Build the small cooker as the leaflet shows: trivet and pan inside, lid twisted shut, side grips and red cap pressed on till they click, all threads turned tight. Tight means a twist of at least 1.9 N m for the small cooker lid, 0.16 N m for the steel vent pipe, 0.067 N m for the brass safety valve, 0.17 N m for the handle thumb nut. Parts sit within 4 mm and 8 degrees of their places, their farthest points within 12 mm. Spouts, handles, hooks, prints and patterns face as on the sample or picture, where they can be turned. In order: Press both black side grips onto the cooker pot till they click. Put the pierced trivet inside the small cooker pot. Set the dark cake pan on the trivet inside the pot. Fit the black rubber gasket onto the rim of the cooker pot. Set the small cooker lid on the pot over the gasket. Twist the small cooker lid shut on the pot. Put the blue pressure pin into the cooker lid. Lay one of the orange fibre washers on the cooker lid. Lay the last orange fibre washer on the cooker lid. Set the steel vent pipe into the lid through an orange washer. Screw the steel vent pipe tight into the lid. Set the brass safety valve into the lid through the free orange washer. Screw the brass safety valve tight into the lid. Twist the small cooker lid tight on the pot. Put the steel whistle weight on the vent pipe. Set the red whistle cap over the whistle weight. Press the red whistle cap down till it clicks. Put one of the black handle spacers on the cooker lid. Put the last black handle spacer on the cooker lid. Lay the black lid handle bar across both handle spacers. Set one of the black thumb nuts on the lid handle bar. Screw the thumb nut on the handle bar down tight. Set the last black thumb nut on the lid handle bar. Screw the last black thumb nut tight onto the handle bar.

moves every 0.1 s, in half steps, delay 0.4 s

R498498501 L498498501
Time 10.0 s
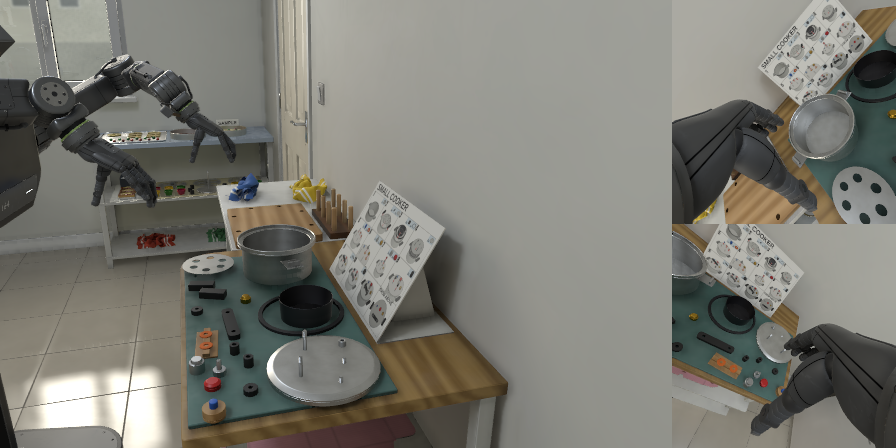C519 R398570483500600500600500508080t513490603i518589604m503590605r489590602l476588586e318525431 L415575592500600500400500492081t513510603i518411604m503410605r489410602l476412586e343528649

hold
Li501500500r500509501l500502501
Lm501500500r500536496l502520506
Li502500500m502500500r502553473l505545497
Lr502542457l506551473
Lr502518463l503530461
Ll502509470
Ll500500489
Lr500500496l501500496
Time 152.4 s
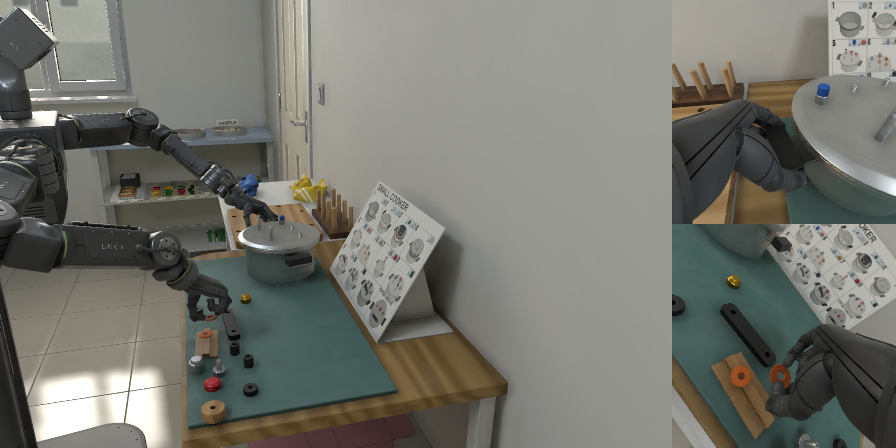C519 R431634499500600500583500556011t514522591i515555592m505538554r492535549l482534544e367566430 L440633619527577442409500458060t512490604i517417605m503417605r489420602l477421590e346566662

R539450622502488499500 Lt501495500i500505501
R539454624502490499500 Lt501491499i500508501m500502500
R541458624500490498500 Lt501486498i500510501m500503500r500502500
R540464626500490498500e594472598 Li500509501
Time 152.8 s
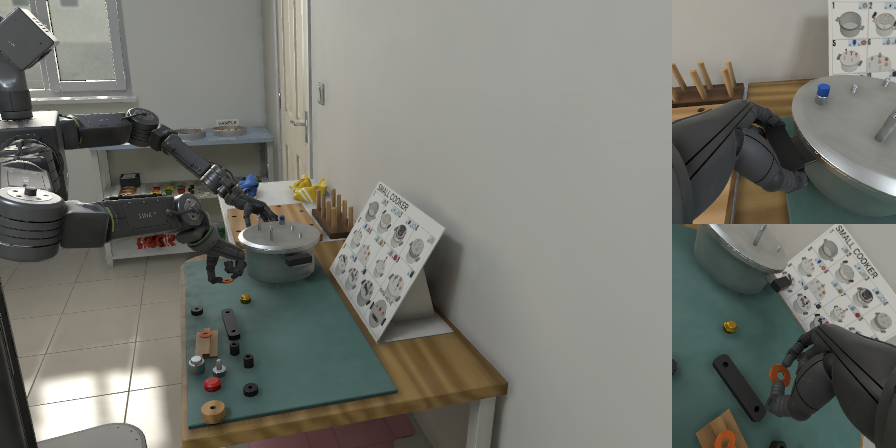C519 R438623518499600500579501561011t514522591i515555592m505538554r491535548l482534544e385564438 L440633619527577442409500458062t512491604i517417605m503416605r489420602l477421590e346566662

R540468626500488498500 Lt501489499i500507501
R540472626500488498500 Lt500492500i500505501m500500501
R542476627500490498500 Lt500494500i500504501r501501500
R542480629502490499500 Lt500495500i500503501m500499500
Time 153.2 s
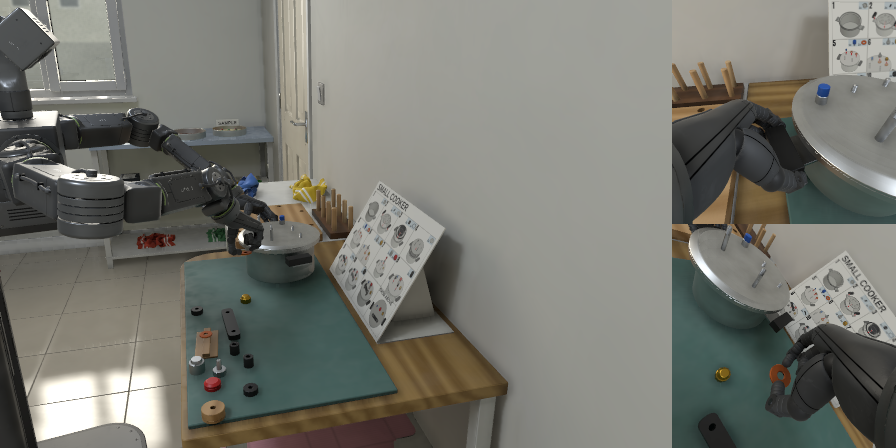C519 R446615541500600500575500567011t514522591i515555592m505538554r491535548l482534544e402561453 L440633619527577442409500458059t513490604i517418605m503417605r489421602l477421590e345567662

R542486629502490499500 Lt500496500
R542492629502488499500e542492629 Lt500494500i500506501
R542502627500488498500 Lt501489499i500508501m500502500
R543512625500490498500 Lt501483497i499511501m500504500r500502500
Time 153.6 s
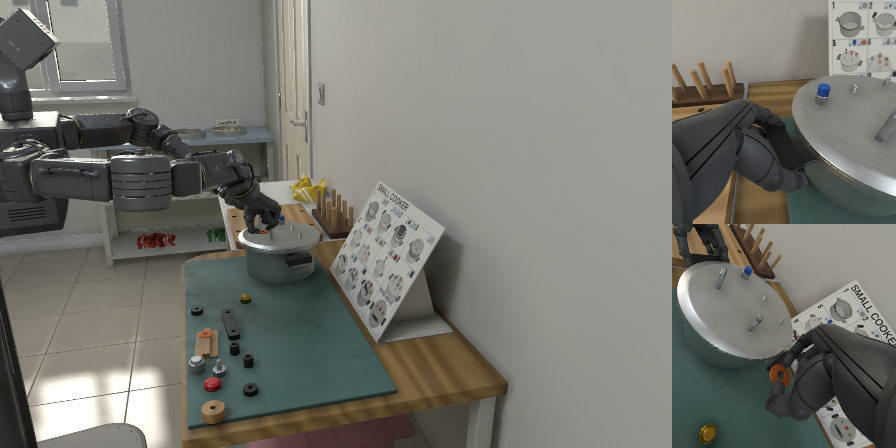C519 R453611563499600500570501571011t514522591i515555592m505538554r491535548l482534544e415557472 L440633619527577442409499458061t512490605i518417605m503416606r490421602l477421590e345566663

R539530616500492498500 Lt501482497r500503500
R534548600502492499500 Lt501485498i500509501m500502500
R525556569 Lt501489499i500506501m500501500r500502500
R515552541 Lt500492499i500505501m501500500
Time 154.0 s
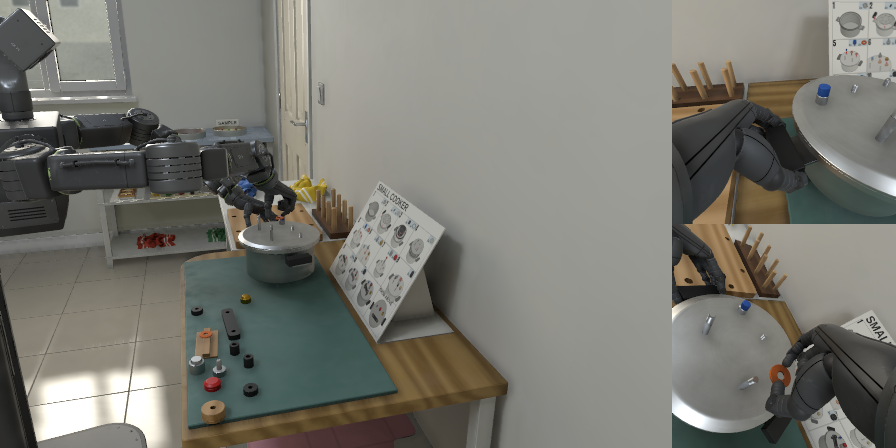C519 R461612585499600500565501576011t514522591i515555592m505538554r491535548l482534544e421556494 L440633619527577442409499458059t513489604i517418605m503417605r489421602l477421590e345566663

R507536516 Lt500494500i500504501m500499500
R501520502 Lt500495500i500503501
Lt500496500r501501500
Li499503500
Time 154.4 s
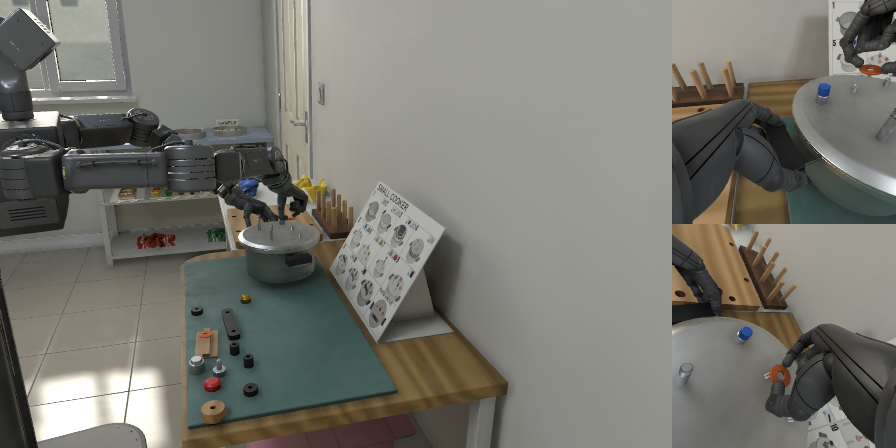C519 R464619596499600500563501578011t514522591i515555592m505538554r491535548l482534544e422563509 L440633620527577442409499458060t513490604i518418605m504417605r489421602l477421590e345567663

Lt500492499i499507501m500501500
Lt500487498i499509501m500502500r500502500
Lt500486498i500509501
Lt500488499i500507501
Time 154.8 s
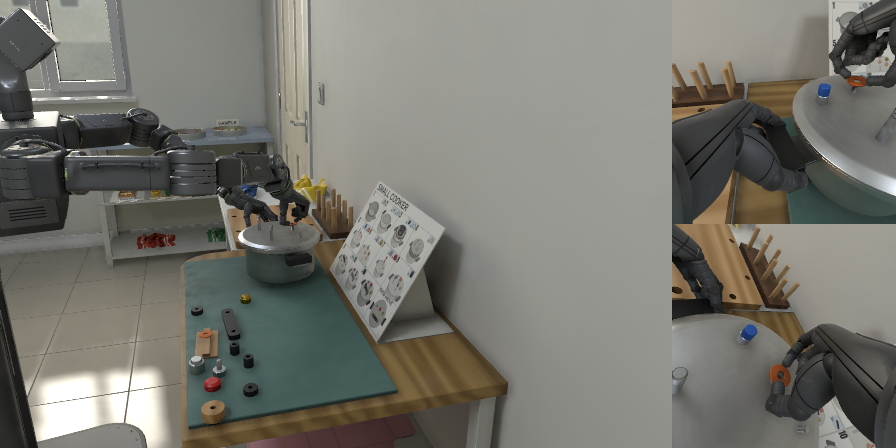C519 R465622597499600501563500578011t514522591i515555592m505538554r491535548l482534544e421564510 L440633620527577442409499458061t513491605i518417605m503416605r490421602l477421590e345566663

R499498496 Lt500491499i500505501m500501500
Lt500493500i500504501m500500501
Lt500495500i500503501m500499500r501501500
Lt499496500
Lt500495500i499505501
Lt500491499i499507501m500501500
Lt500486498i499510501m500503500r500502500
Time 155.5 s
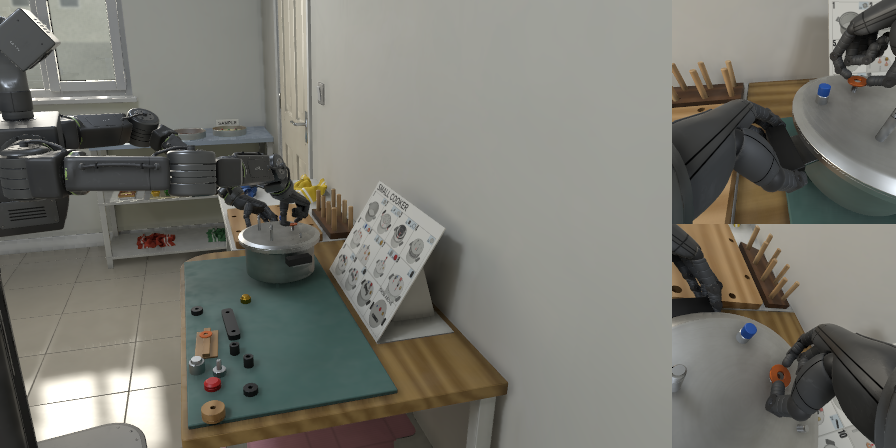C519 R465622597500600501563500578011t514522591i515555592m505538554r491535548l482534544e422564510 L440633620527577442409499458061t513491605i518417605m503416605r490421602l477421590e345566663

R496500499 Lt500482497i500511501m500504500r500503501
R498500500503500505500 Lt500485498i500509501m500502500
Lt500489499i500506501m500501500r501502500
R498500500503500505500 Lt500492499i500505501r501501500
R499502498 Lt500494499i500504500m500499500r501500500
R499506498 Lt500495499i500503500
R499510498 Lt500496500i500503501m500499500
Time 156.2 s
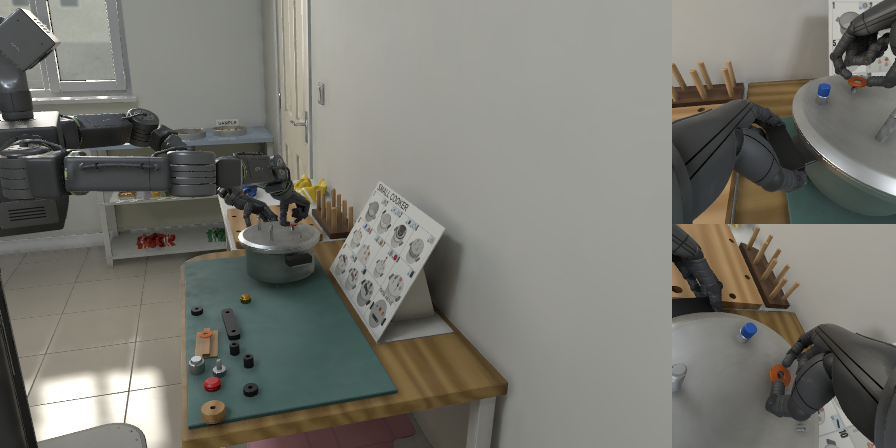C519 R465622597498600502563500578011t514522591i515555592m505538554r491535548l482534544e421565510 L440633620527577442409499458060t513490605i518418605m503417605r489421602l477421590e345567663

R498512500 Li500502501r500499500
R496514499 Lt500497500
R496514499t500502499i500496498 Lt500496500i500504501
Rt500501499i500499499 Lt500492499i500507501m500501500r500501500
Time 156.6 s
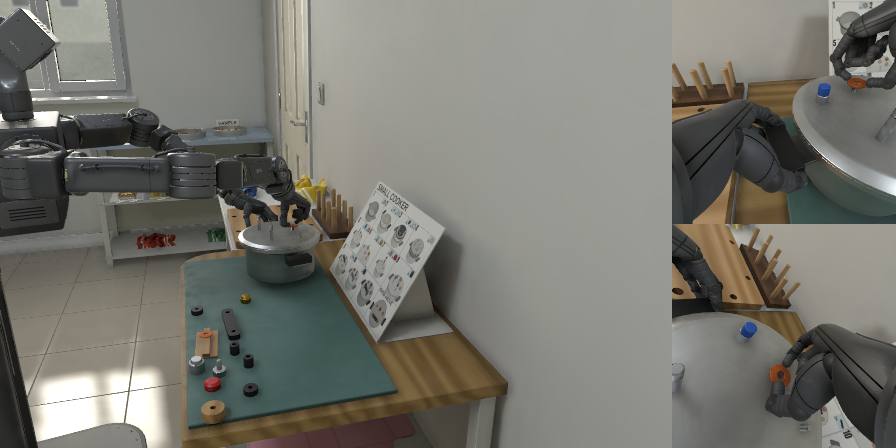C519 R465624597497600502563500578011t514522591i515555592m505538554r491535548l482534544e421565510 L440633620527577442409499458061t513491604i518417605m503416605r490421602l477421590e345567663

Rt500499500i500501500 Lt500490499m500502500
Rt500498500 Lt500489499i500508501
Rt500497500i500502500 Lt500490499i500506501
Rt499494500i499508500m500499503r500500501l500499502 Lt500492500i500504501
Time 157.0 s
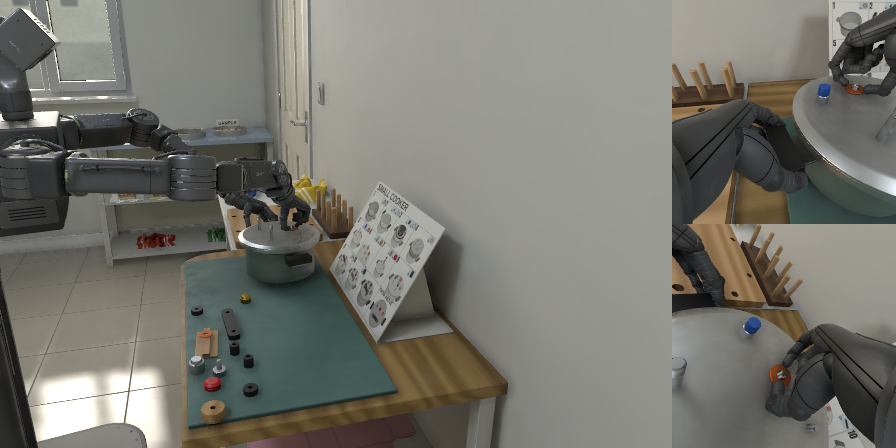C519 R465626597497600502563500578011t515522591i515555592m505538554r491535548l482534544e421567510 L440633620527577442409500458061t513491604i518418605m503416605r489420602l477421590e345567663

Rm500499505r500500503l500499503 Lt500494500m500500501
Ri499505499m500499506r500500503 Lt499496500i500503501m500499500
Rr500500503
Rm500500503l500500501 Lt500493500i499506501m500501500
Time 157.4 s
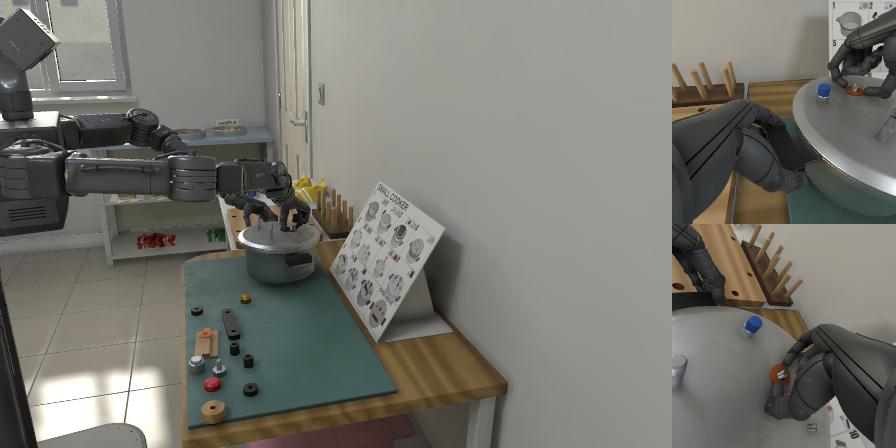C519 R465626597497600502563500578016t514518591i515558592m505537555r491535549l482534544e421567510 L440633620527577442409499458060t513490604i518418605m503417605r489420602l477421590e345567663

Rr500500502l500500501 Lt500488499i499509501m500502500
Rl500500501 Lt500483497i500511501m500504500r501502500
Rl501500501
Rr500500501l501500501 Lt500485498i500508501m500502500
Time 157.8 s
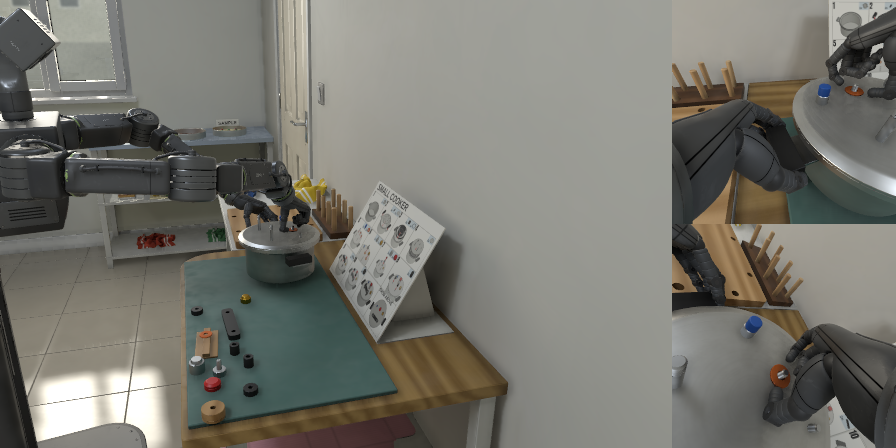C519 R465626597497600502563500578021t514515591i514563591m505536562r491535553l481533548e421567510 L440633620527577442409500458060t513490605i517418605m503417605r489420602l477421590e345566663

Rl500500501 Lt500489499i500506501m500501500r500501500
Rr500499501l500500501 Lt500492499i500505501m500500501
Lt500494500i500504501
R498488500l501500501 Lt500496500i500503501m500499500
R499468498r500499501 Lt500497500
R493444486500502500500i500501500e504468484 Lt500495500i500505501
R483426465500508500500e503454462 Lt500490499i499507501m500501500
R472426436500512500500e500446430 Lt500485498i499510501m500503500r500502500
R460444408499514498500e496460405 Lt501480497i499512501m500504500
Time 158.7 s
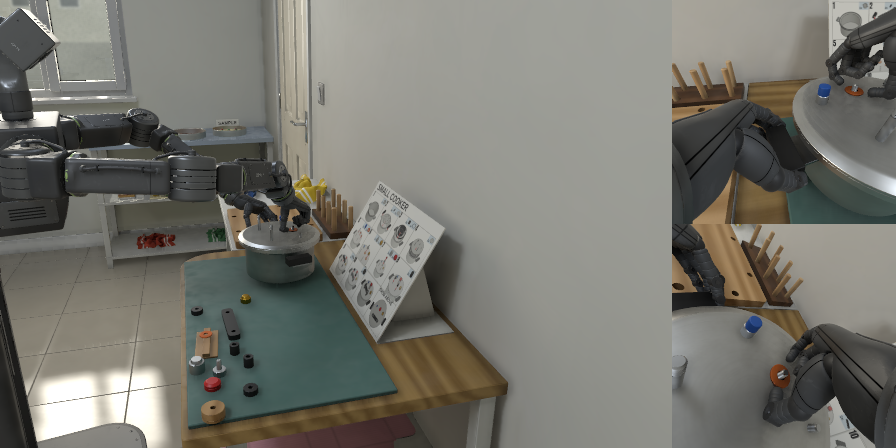C519 R465625597497600502563500578022t514515591i514563591m505536562r491534555l482533550e421566510 L440633620527577442409499458061t513491605i518417605m503416606r489421602l477421590e345566663

R450468388498514500500e486472382 Lt500483497i500511501r500503500
R447486377498514500500e481486380 Lt500487498i500508501m500502500r501502500
R446500372498514500500e471496376 Lt500491499i500506501m500501500
R446508372498514500500e464504381 Lt500493500i500504501m500499500
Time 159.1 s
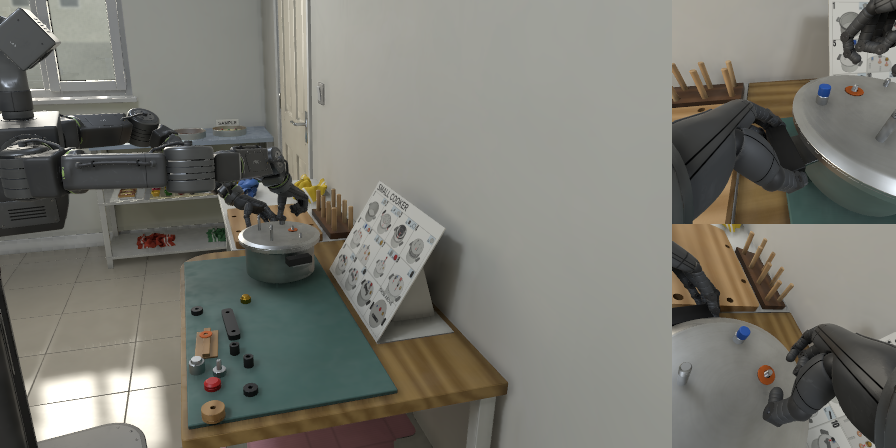C519 R462613588498600502567500574022t514515591i514564591m505536562r491534556l482533550e421558499 L440633620527577441409499458059t513489605i517418605m503417605r489421602l477421590e345567663

R444514372500512502500e454510380 Lt500494500r500501500
R444520372500512502500e445512383 Lt500495500i500503501
R443524374498512501500 Lt500496500
R445526376498512501500 Lt500494500i500505501
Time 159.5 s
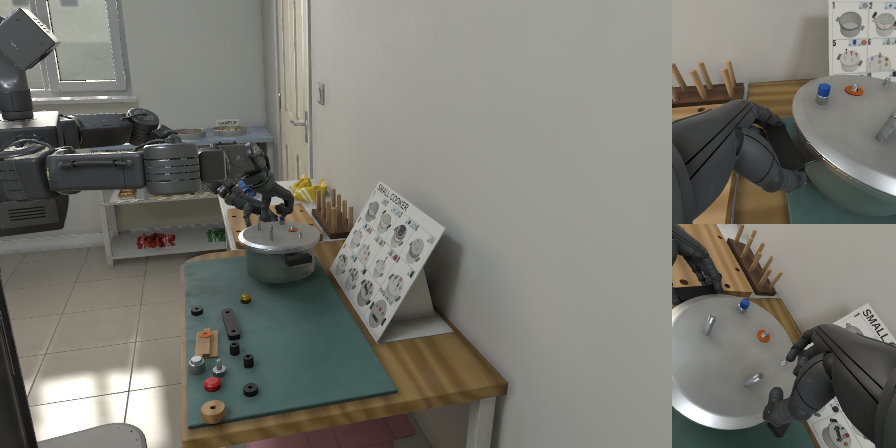C519 R454612570499600502572499569022t514515591i514564591m505536562r491534556l482533550e417556478 L440633620527577442409499458060t513490604i517418605m503417605r489421602l477421590e345566663

R445530376498512501500 Lt500490499i500508501m500502500
R447534377498512501500 Lt500484498i500511501m500503500r501502500
R447538377498512500500 Lt501483497i500511501m500503500r501503500
R447542377498510500500 Lt500485498i500509501
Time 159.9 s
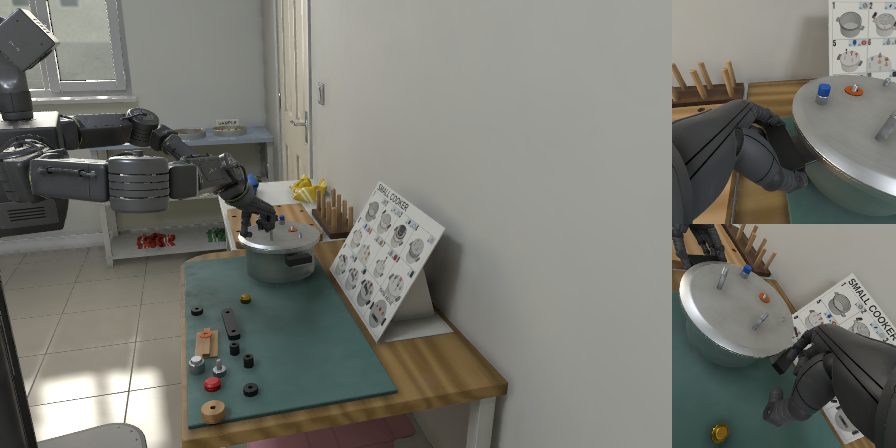C519 R445615549500600502577499564022t514515591i514564591m505536562r491534556l482533550e407559459 L440633620527577442409499458061t512490605i517417605m503416605r489421602l477421590e345566663

R446548379498510500500 Lt500489499i500507501m500501500
R447552383498510500500 Lt500492499i500505501r501502500
R451558392498510501500 Lt500494499i500504501m500499500
R457566402498510501500 Lt500495500i500503501r500501500
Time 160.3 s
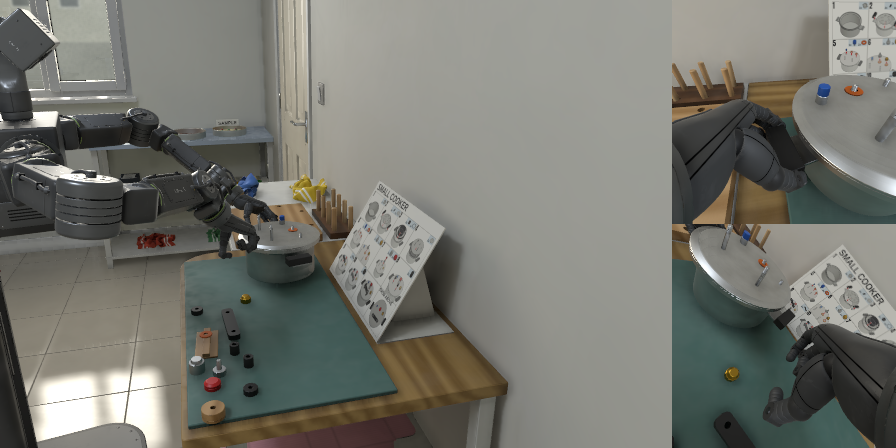C519 R437621529500600501581499558022t514515591i514564591m505536562r491534556l482533550e391564442 L440633619527577442409499458059t512489604i518418605m503417605r489421602l477421590e345566663

R465566422 Lt500496500
R474558445498504500500 Lt500497500i500503500
R483542469 Lt500495500i500505501
R491524486 Lt500491499i500508501m500501500
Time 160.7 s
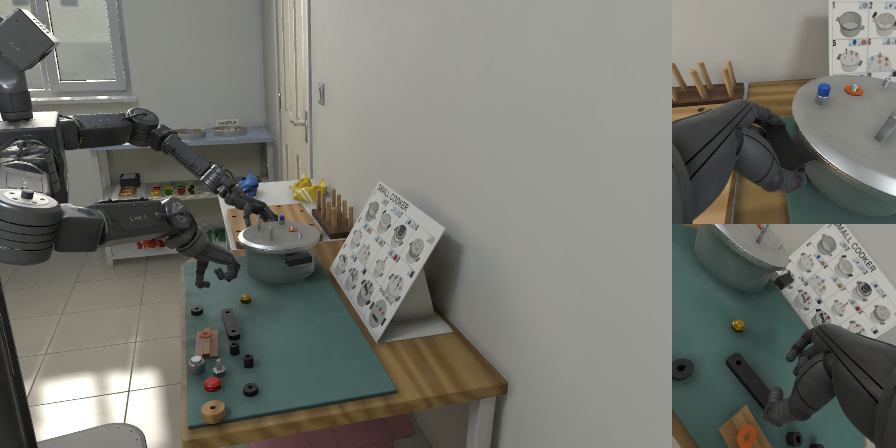C519 R428631507500600501585500553022t514515591i514564591m505536562r491534556l482533550e372566432 L440633619527577442409499458061t512490604i518417605m503416605r489421602l477421590e345566662

Lr501502500
Lt501490499m500502500
Lt501491499i500505501m500501500
Lt500492499
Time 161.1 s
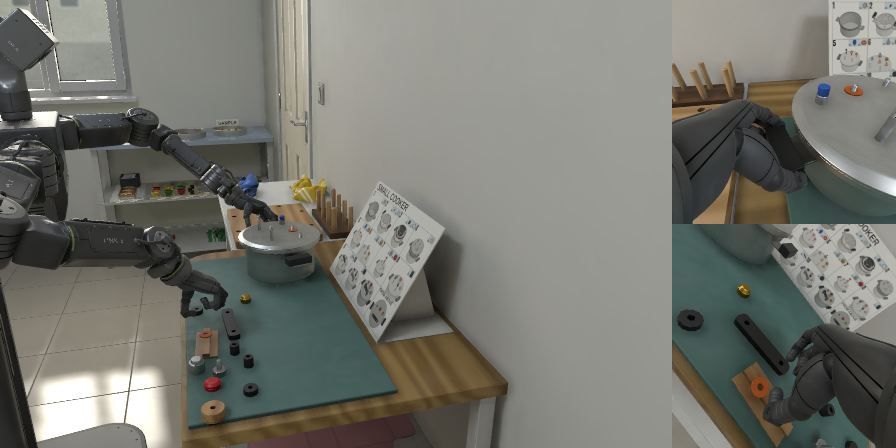C519 R425639500500600500586500551022t514515591i514564591m505536562r491534556l482533550e367565430 L440633619527577442409499458061t512490605i517417605m503416605r489421602l477421590e346566662

Lt500494500i500504501m500499500
Lt500496500i500503501
R500498502 Lr501501500
R499498504 Lt500497500
Lt500493499i500507501m500501500
Lt501489499i500509501m500502500r500502501
Lt501487498m500503500
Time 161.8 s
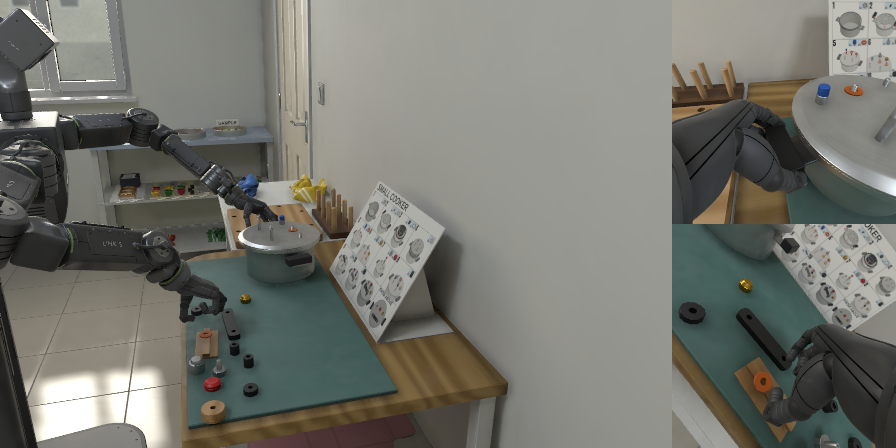C519 R425640500500600500586500551022t514515591i514564591m505536562r491534556l482533550e367565430 L440633619527577442409499458061t512490604i517417605m503416605r489421602l477421590e346566662

Lt501489499i500506501m500502500
Lt501491500i500505501m500501501r501501500
R498500500 Lt500495500i500504501m500499500r501500500
R498512500 Lt500496500i500503501
R496524499 Lt500496500
R496538499 Li500505501r501500500
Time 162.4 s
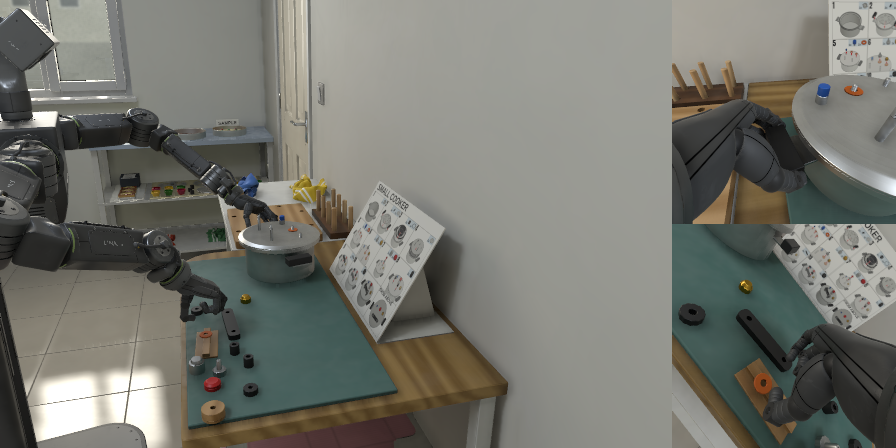C519 R425640500500600500586500551022t514515591i514564591m505536562r491534556l482533550e368566430 L440633619527577442409499458060t512490604i518417605m503417605r489421602l477421590e345567662

R496546499 Lt501491499i499508501m500501500
R498544500 Lt501486498i499510501m500503500r500501500
R498536500 Lt501485498r500502500
R498522501 Lt501488499i500507501
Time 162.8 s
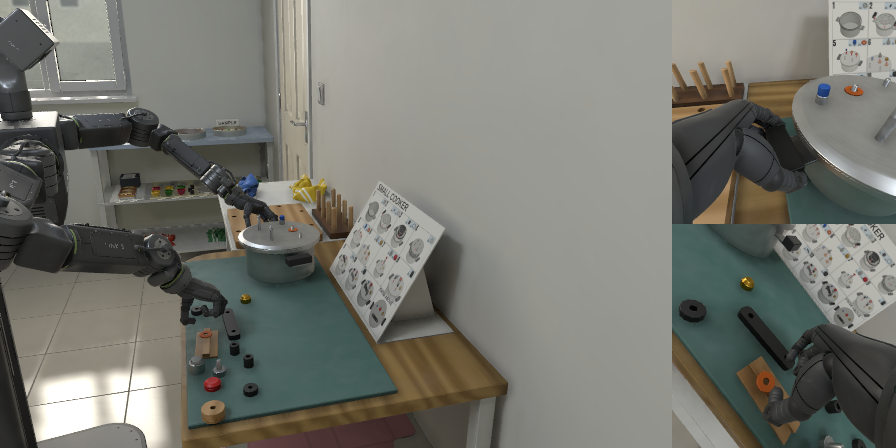C519 R425644500500600500586500551022t514515591i514564591m505536562r491534556l482533550e369566431 L440633619527577442409499458061t512490605i518417605m503416605r489420602l477421590e346566662

Lt501491499i500506501m500501500r500501500
Lt501493500i500504501m500500501
Rt500503500i500497500 Lt501495500
Rt500506500i500495500 Lt500496500i500503501m500499500
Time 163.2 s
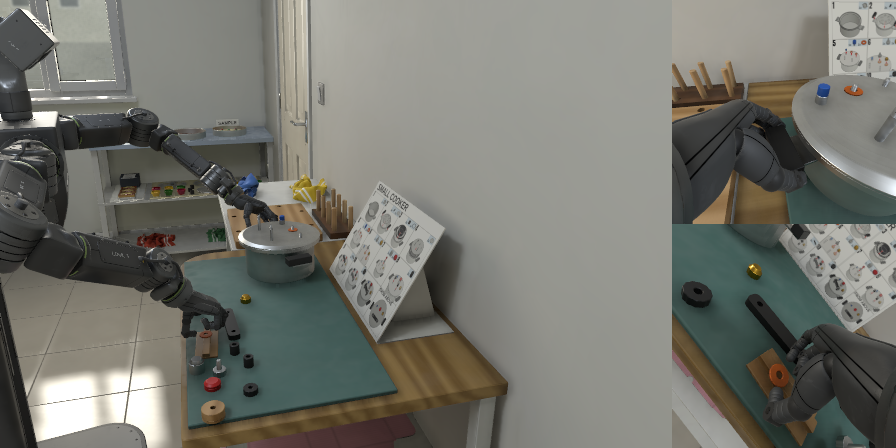C519 R425650500500600500586500551022t514515591i514564591m505536562r491534556l482533550e373567432 L440633619527577442409499458060t512490605i517418605m503417605r489420602l477421590e345566662

Lr501500500
Ri501495500 Lt501492499i500507501m500501500r501501500
Ri501495500 Lt501487498i500510501m500503500
Rt501501500i501495501 Lt501483497i500512501m500504500r500502500
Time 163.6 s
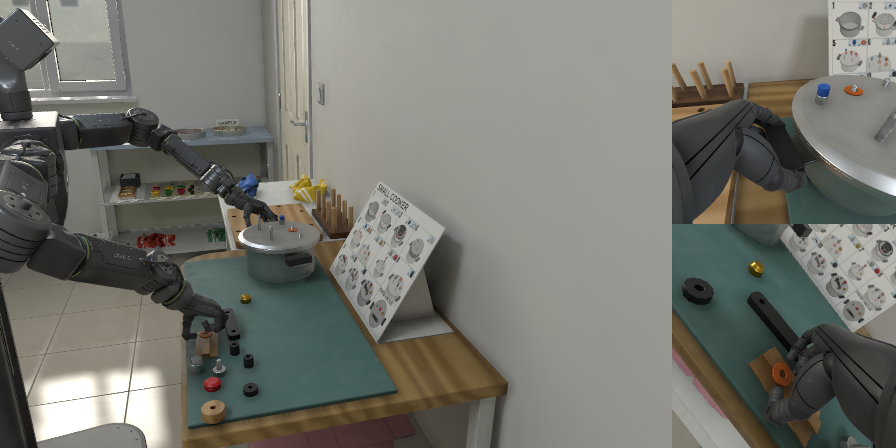C519 R425651500500600500586500551016t514519591i514560591m505536562r491534556l482533550e374567432 L440633619527577442409500458061t512490605i517417605m503416606r489420602l477421590e346566662

Rt501502499i500495500 Lt501485498i500510501m500503500
Rt500500499i500499499 Lt501489499i500507501m500501500
Rt500503499i500497498m500500498r500500498l500500498 Lt500492499i500505501
Rm500500497 Lt500494500i500504501m500499500
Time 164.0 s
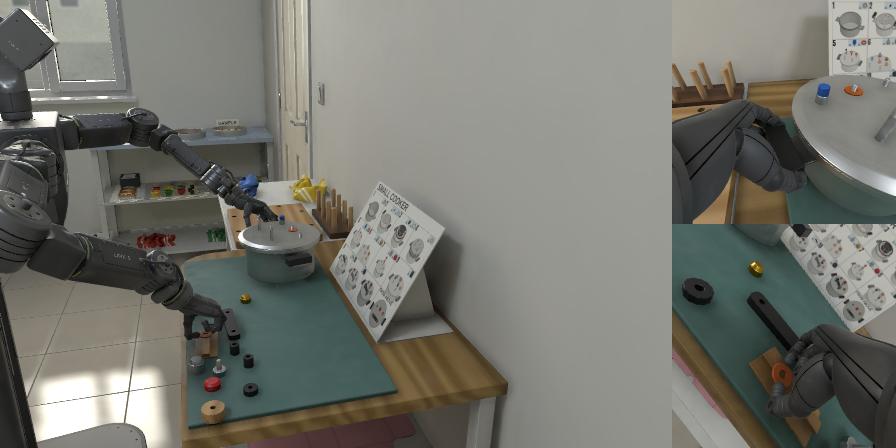C519 R425651500500600500586500551012t514521591i515556592m505536562r491534556l482533550e374567432 L440633619527577442409499458059t512489604i517418605m503417605r489420602l477421590e346566662

Rt500504499i501496499r500500497 Lt500495500i500503501r501501500
Rm500500497l501500498 Lt500496500
Rr500500498 Lt500497500i500503501r501500500
Rm500500497r500500498l500500498 Lt501495500i500505501
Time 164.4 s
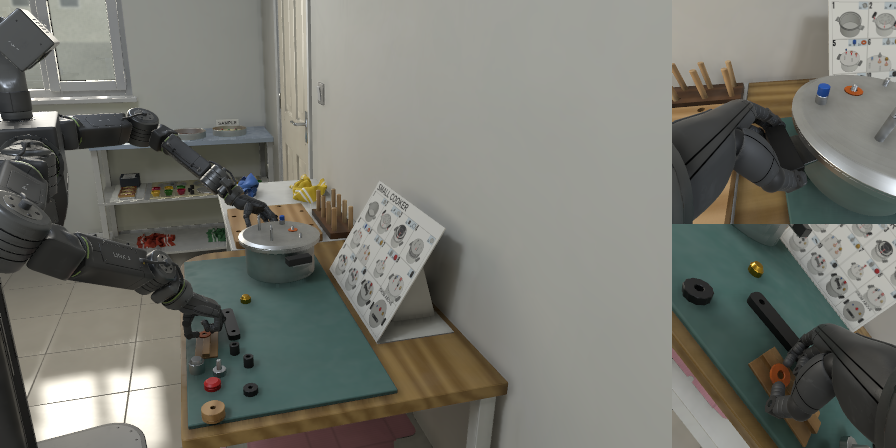C519 R425651500500600500586500551011t514522591i515555591m505537560r491534554l482533549e373567432 L440633619527577442409499458060t512490604i517417605m503416605r489421602l477421590e346566662

Lt501490499i500508501m500502500r500501500
Rm500500498r500500498l500500498 Lt501485498i500511501m500503500r500502500
hold
R500490502 Lt501488498i500507501r500503500
R501474506500498500500m500501499r500501499l500501499 Lt500491499i500506501m500501500r500502500
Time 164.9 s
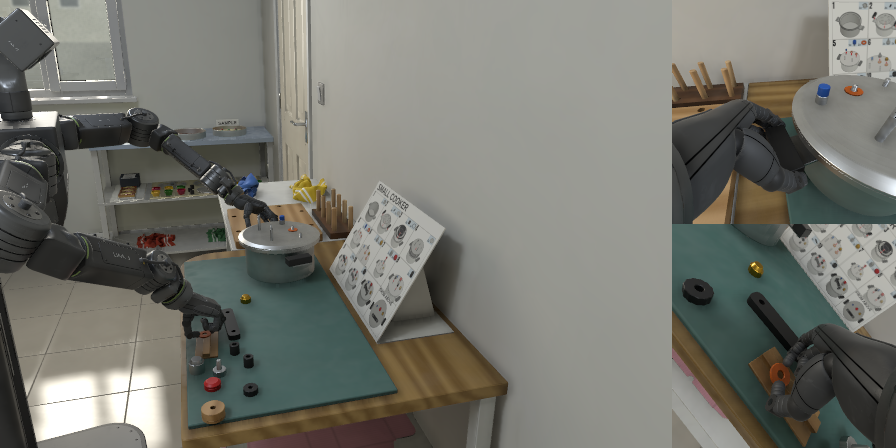C519 R425650500500600500586500551011t514522591i515555592m505537556r492533551l482533546e373567432 L440633619527577442409499458060t513490605i517418605m503417605r489420602l477421590e346566662

R511458523500494500500 Lt500494500i500504501m500500501
R526448549500490500500 Lt500495500m500499500
R542446575500486500500 Lt500496500i500503501r501501500
R550448594500486500500r500501499 Lt500497500
R556450603500486498500 Lt501495500i500506501
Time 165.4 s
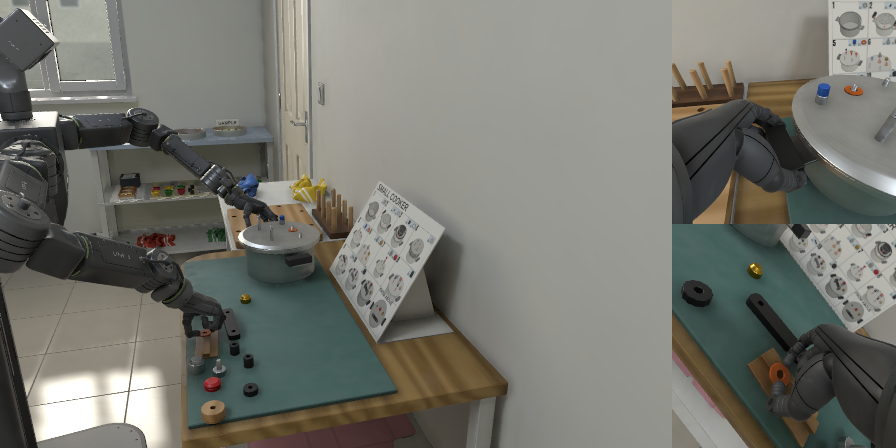C519 R425648501500600500586500552011t514522591i515555592m505537555r492534549l482534544e373566432 L440633619527577442409499458060t512490604i518418605m503417605r489421602l477421590e346566662

R558452606500486498500 Lt501490499i500508501m500502500
R557454608502486499500 Lt501485498i500510501m500503500r500502500
R557456608502488500500
R557458608500488500500e589484586 Lt501488499i500507501r500503500
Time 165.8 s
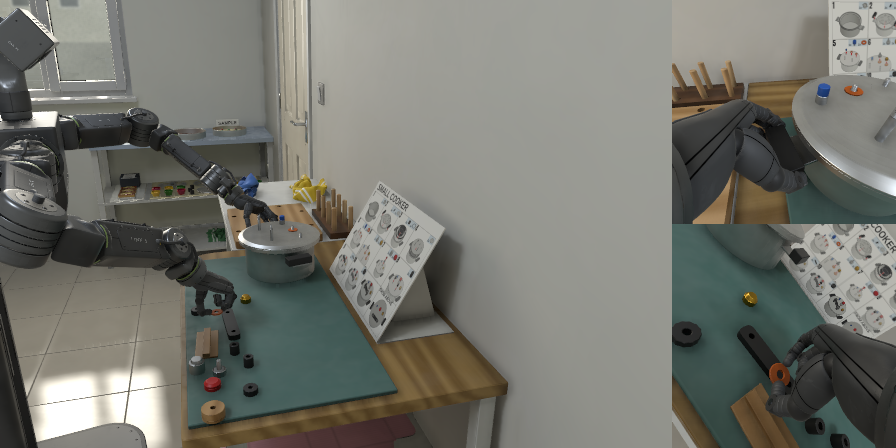C519 R432640513500600500581500558011t514522591i515555592m505538554r492535548l482534544e385566438 L440633619527577442409499458062t512491605i518417605m503416605r489421602l477421590e346566662

R557458608500488498500e583478591 Lt500492499i500505501m500501500r501502500
R557460608500488498500e574478595 Lt500494500i500504501m500500501
R557462608500488498500 Lt500495500i500503501m500499500
R559462608500488498500 Lt500496500r500501500
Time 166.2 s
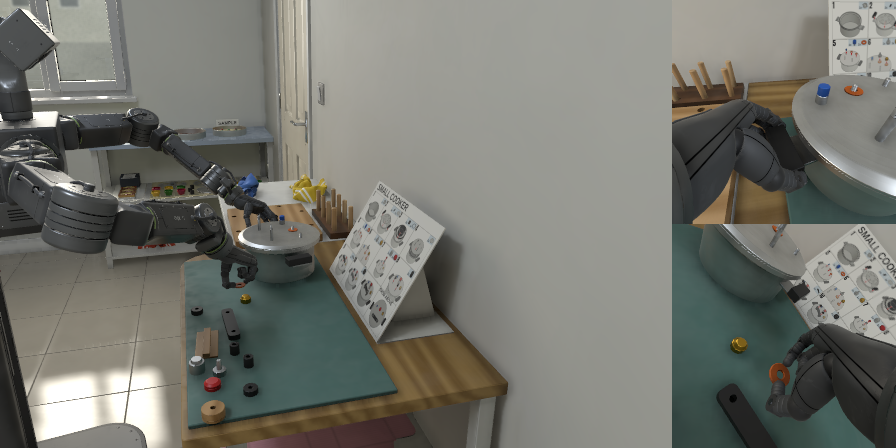C519 R442633531499600500577500564011t514522591i515555592m505538554r492535548l482534544e400565451 L440633619527577442409499458059t513489604i518418605m503417605r489421602l477421590e345566662

R559464608500488498500 Li499504501
R559466610502488499500 Lt501491499i499507501m500501500
R559470610502488499500 Lt501486498i500510501m500503500r501502501
R557474608502488499500 Lt501484498i500511501r501503501
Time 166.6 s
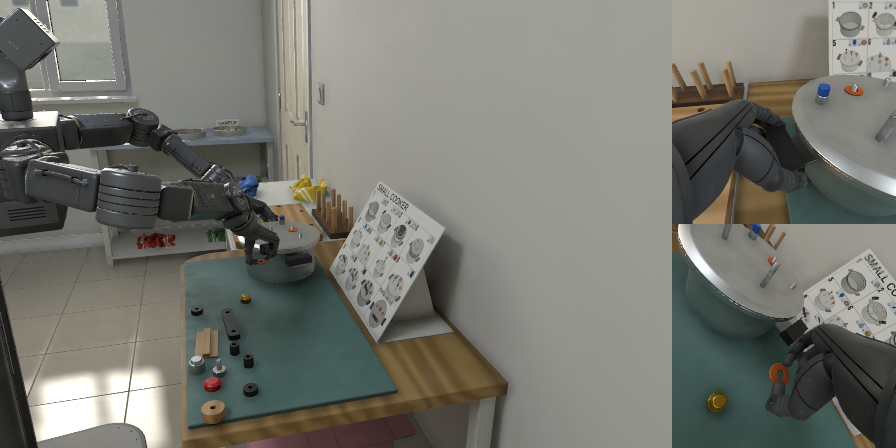C519 R453626549499600500572501570011t514522591i515555592m505538554r492535548l482534544e412562467 L440633619527577442409499458061t512490605i518417605m503416605r489421602l477421590e345566662

R555482601500490498500i501495498e526504617 Lt501486498i500508501
R546496585500492498500e516506600 Lt500489499i500506501m500501500r500501500
R532512559 Lt500492499i500504501m500500501
R519518533 Lt500494500r501500500
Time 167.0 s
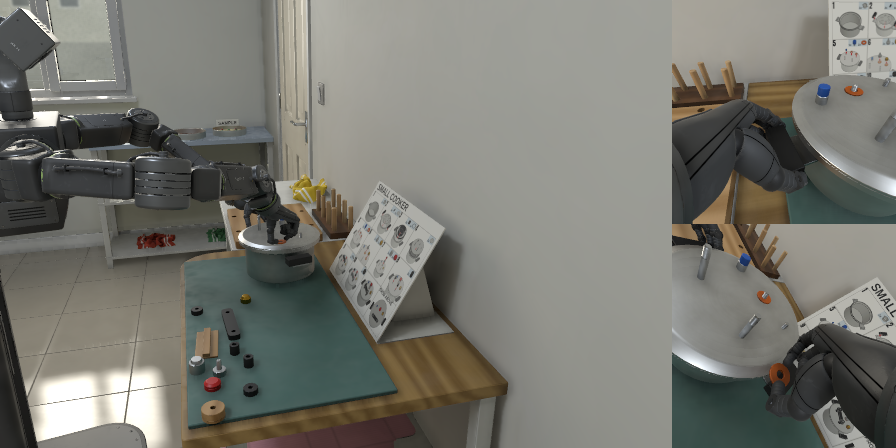C519 R463621568499600500567500575011t514522591i515555592m505538554r492535548l482534544e419561485 L440633619527577442409500458059t513490604i517418605m503417605r489421602l477421590e345567663

Lt500495500i499503501m500499500
Lt500496500r501500500
Lt500494500i500505501
Lt500490499i500508501m500502500
